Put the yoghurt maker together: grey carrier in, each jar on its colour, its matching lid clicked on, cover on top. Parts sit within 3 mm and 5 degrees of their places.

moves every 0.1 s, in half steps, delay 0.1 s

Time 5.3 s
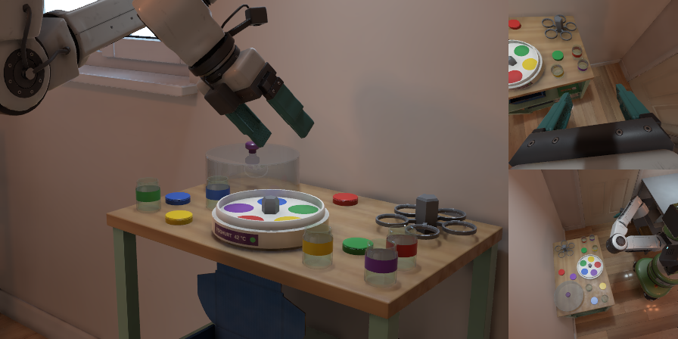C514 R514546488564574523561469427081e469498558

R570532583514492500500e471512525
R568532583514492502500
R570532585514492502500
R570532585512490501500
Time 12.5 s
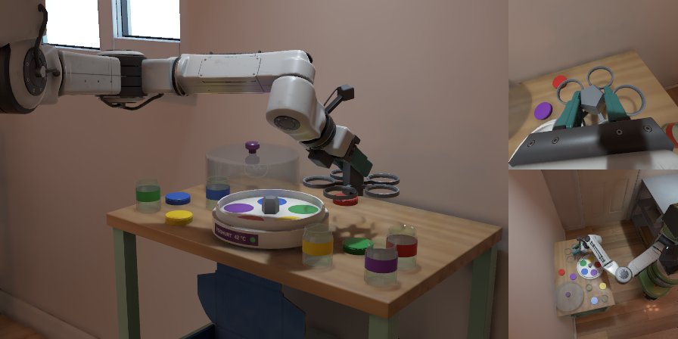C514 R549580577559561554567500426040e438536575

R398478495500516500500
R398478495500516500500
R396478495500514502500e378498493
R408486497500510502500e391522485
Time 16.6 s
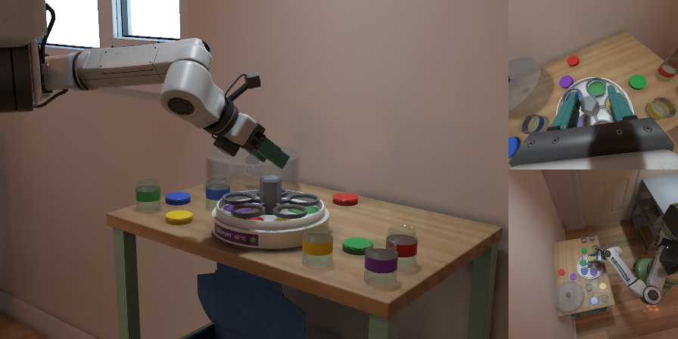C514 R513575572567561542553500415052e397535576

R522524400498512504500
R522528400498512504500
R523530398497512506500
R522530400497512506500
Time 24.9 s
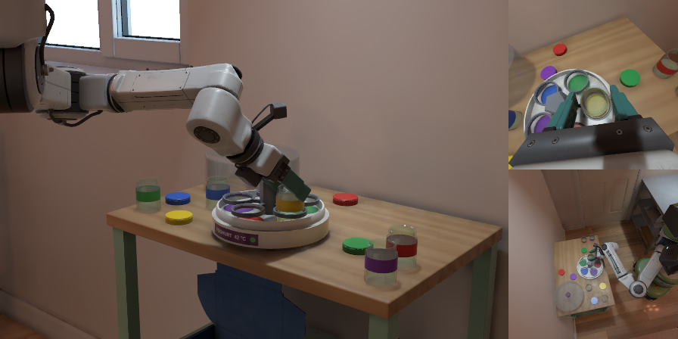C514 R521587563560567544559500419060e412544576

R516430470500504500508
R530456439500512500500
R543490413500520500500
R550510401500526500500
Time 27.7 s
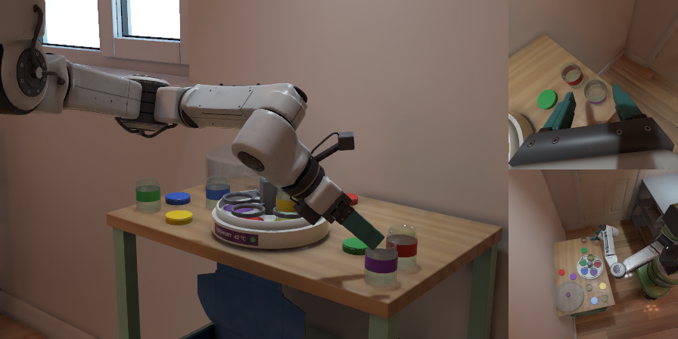C514 R549592515573567516521500402068e452548568

R530532506
R526526505
R518516502498502500472
R510510501
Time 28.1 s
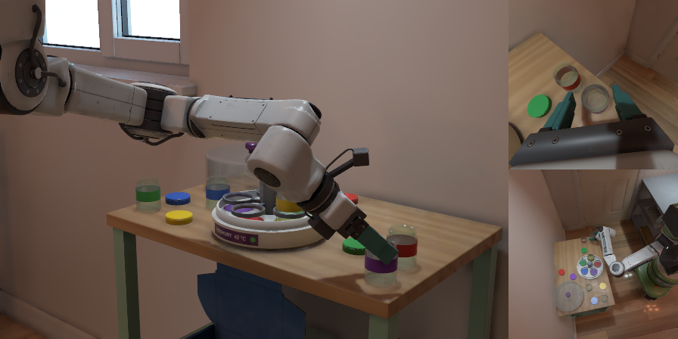C514 R555598516573567516521500402068e454551566

R504506500500500500500
hold
hold
hold
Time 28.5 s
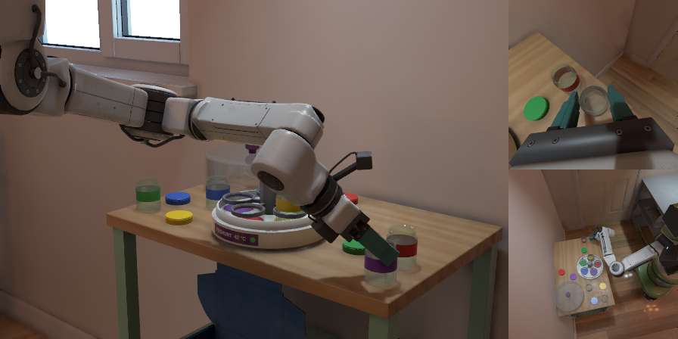C514 R556600516573567515521500402051e455551566

hold
hold
R500482500
R500460502
R495432507
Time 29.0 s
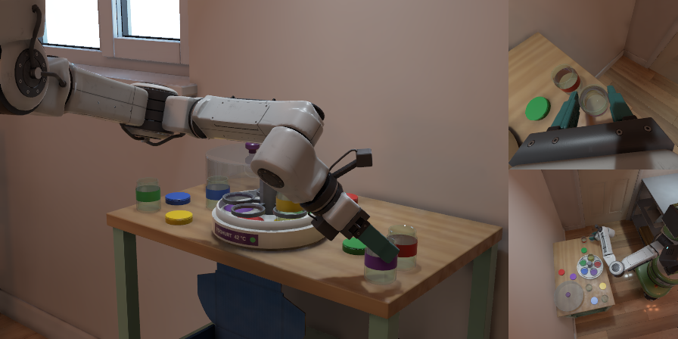C514 R556597516573567515521500402051e455551566

R486414514
R470412535500498498500
R453424553500494500500
R439444569500492500500
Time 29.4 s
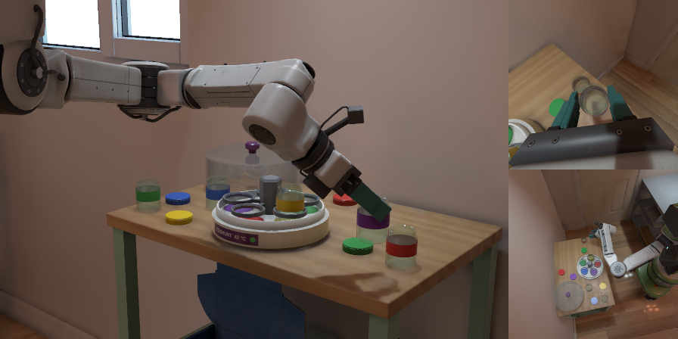C514 R551581521573567516522500402051e452541570

R432460576500490500500
R430470580500488500500
R430472580500486500500e403484520
R428472580500486500500e400488514
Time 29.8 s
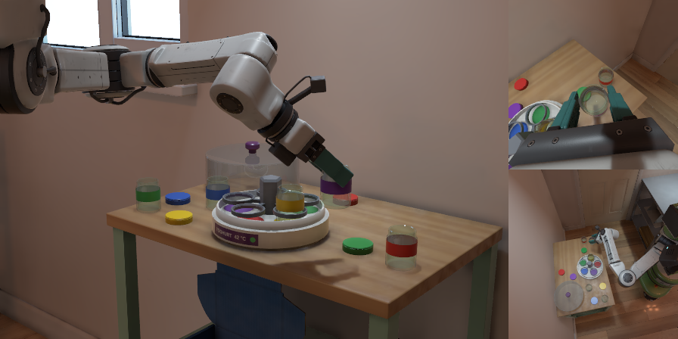C514 R537572537571567522529500404051e434534576

R427472582500486500500
R429470582500486500500
R430472580500486500500e400502496
R430472580500486500500e403522488
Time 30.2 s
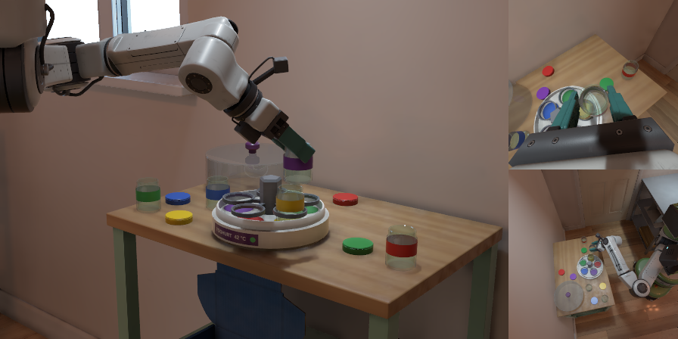C514 R522566554569567529539499408051e412531578

R427474582500488500500e408516481
R427478582502488500500
R428488580502488500500e415514473
R435518573500490500500e421536468
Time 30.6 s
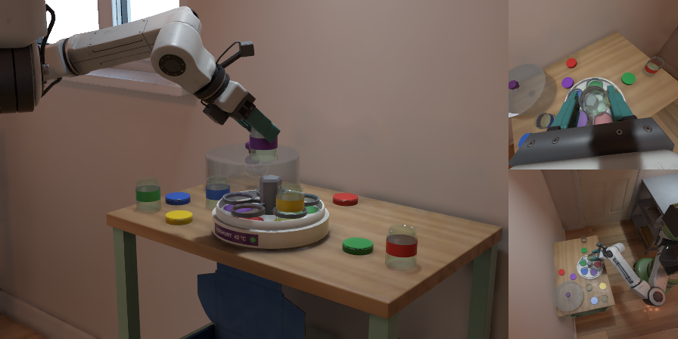C514 R507562571566567535547500412051e392533575

R446550562500494500500e432548465
R465568540500496500500
R481568520
R495554505
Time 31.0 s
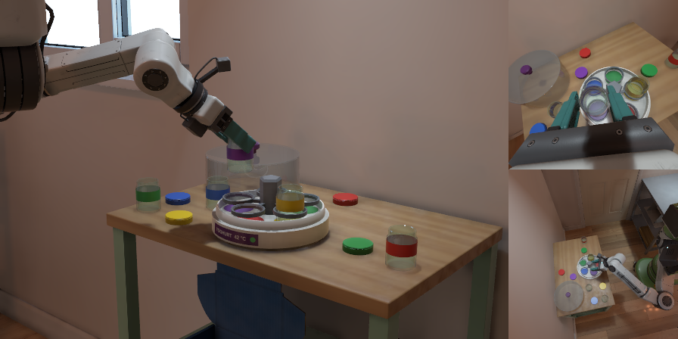C514 R497572582564567538551500414051e378542568

R498534500
R500518498
R500508500
hold
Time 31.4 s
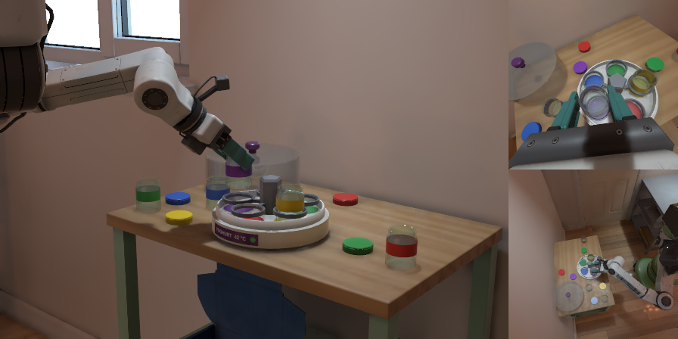C514 R496579583564567538551500414051e376547566

hold
hold
R500512498
R500528498
R500536500
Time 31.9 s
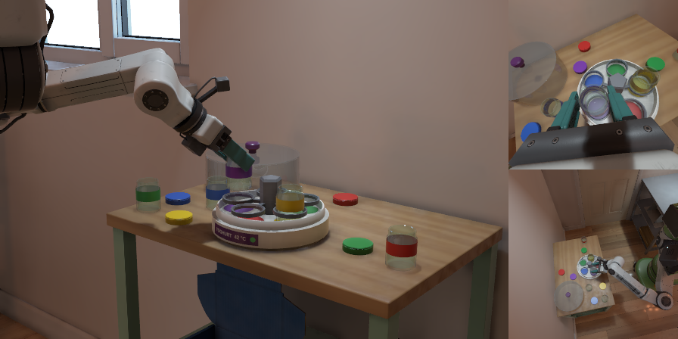C514 R496580583564567538551500414051e376548566

R500534500
R500530500
R500524500
R498514500
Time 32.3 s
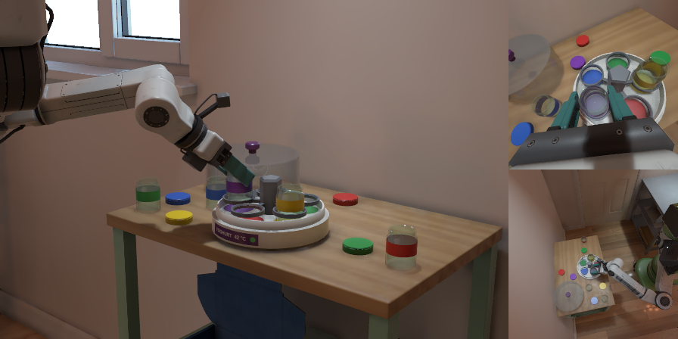C514 R497587583564567538551500414051e376552564

R498506500
R500502500
hold
hold
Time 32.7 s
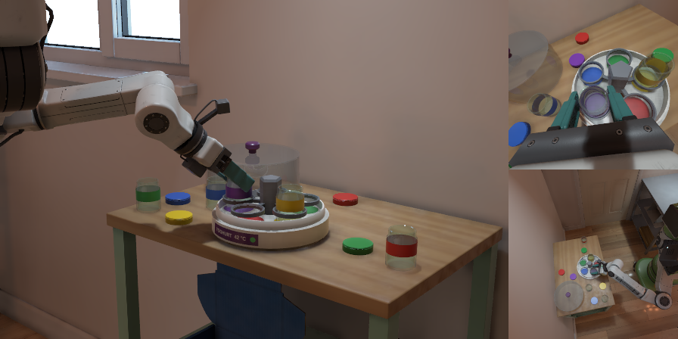C514 R496590583564567538551500414051e376553564

R500500498500500500510
R500500498500500500509
hold
hold
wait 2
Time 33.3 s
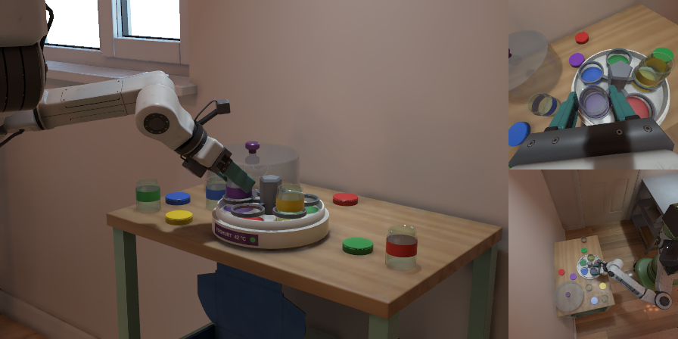C514 R496590583564567538551500414056e376553564

R500490500
R500474500
R495452505e497476508
R488432515500498500500
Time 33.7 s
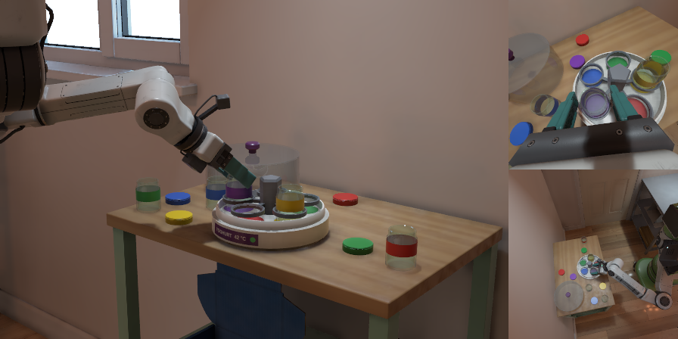C514 R496586583564567538551500414060e376552565

R478440528500488500508
R469472540500476502500
R460504549498466502500
R457516551498462502500
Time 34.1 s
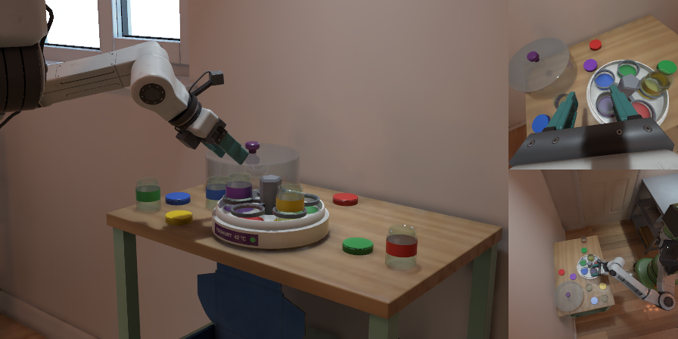C514 R491577589559568545561500421060e374546566

R457522551498462502500
R457524553498462502500
R461532552500468502500
R472542545500480502500
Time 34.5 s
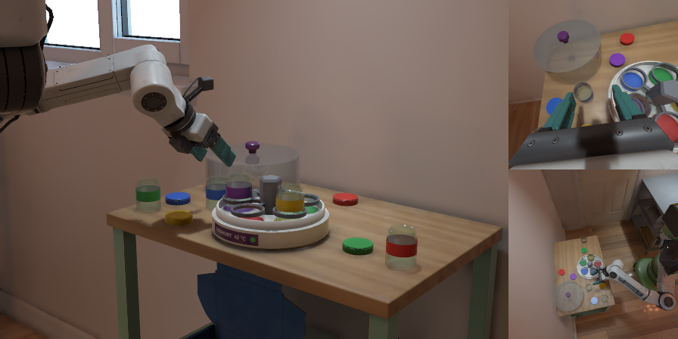C514 R482582601544569558580499440068e374549564

R484542532500490502500
R494532519500496500500
R499520508
R502512502
